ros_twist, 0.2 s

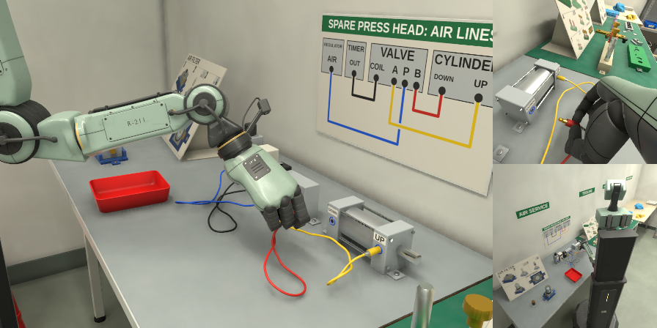R 606 126 65, 20 37 -91, 73 -67 -11, 0, tips 22 43 128, 25 66 131, 8 54 76, -13 52 67. Base. Camera 741 -623 455, -26 90 -34, 96 28 0

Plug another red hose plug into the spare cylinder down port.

twist: {linear: {x: 0.040, y: -0.003, z: -0.003}, angular: {x: 0.11, y: -0.05, z: -0.56}}
gripper: {position: 0.000}
thumb: {thumb_x: 0.000, thumb_y: 0.000, thumb_z: 0.000}
index: {index_x: 0.000, index_y: 0.000, index_z: 0.000}
middle: {middle_x: 0.000, middle_y: 0.000, middle_z: 0.000}
ring: {ring_x: 0.000, ring_y: 0.000, ring_z: 0.000}
cmd_vel: {linear: {x: 0.000, y: 0.000}, angular: {z: 0.00}}
